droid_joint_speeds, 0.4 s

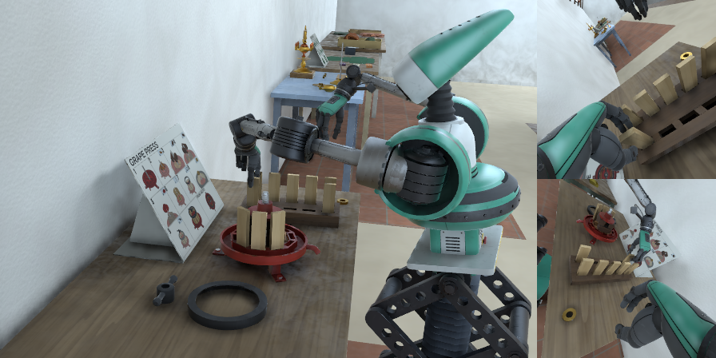R joints 90 84 -68 85 120 -85 -60, 468 -442 211, 0 0 -100, 47 88 0, 28, tips 15 26 125, 24 68 125, 6 69 125, -10 40 66, -21 39 60. L joints 106 0 -108 50 127 -48 -34, 604 -132 119, 0 0 -100, -30 95 0, 30, tips 15 -24 124, 24 -70 125, 6 -69 125, -10 -40 67, -22 -39 60. Torso joints 215. Base. Camera -129 1407 697, 38 -87 -32, -91 -42 4

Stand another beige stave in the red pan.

[0.00, 0.00, 0.00, 0.00, 0.00, 0.00, 0.00, 0.70, 0.000, 0.000, 0.000, 0.000, 0.000, 0.000, 0.000, 0.000, 0.000, 0.000, 0.000, 0.000, 0.000, 0.000, 0.000, 0.00, 0.00, 0.00, 0.00, 0.00, 0.00, 0.00, 0.81, 0.001, -0.023, 0.000, -0.006, 0.010, 0.000, -0.007, 0.012, 0.001, 0.000, 0.000, 0.000, 0.000, 0.000, 0.000, 0.000, 0.000, 0.000, 0.000]
